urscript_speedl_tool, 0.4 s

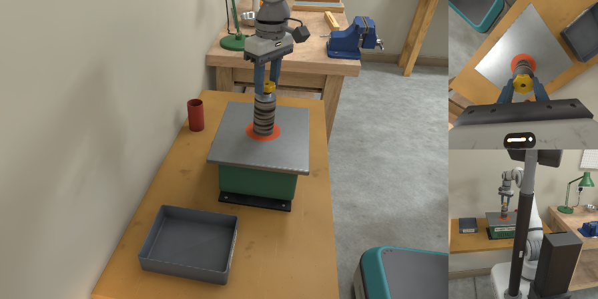R 97 353 688, 0 100 0, -76 0 -65, 39. Camera 632, -1 62 78, 100 1 0

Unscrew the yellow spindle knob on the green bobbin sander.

speedl(in_tool([-0.001, -0.001, -0.001, -0.01, 0.02, -2.24]), a=5)
rq_move(188)
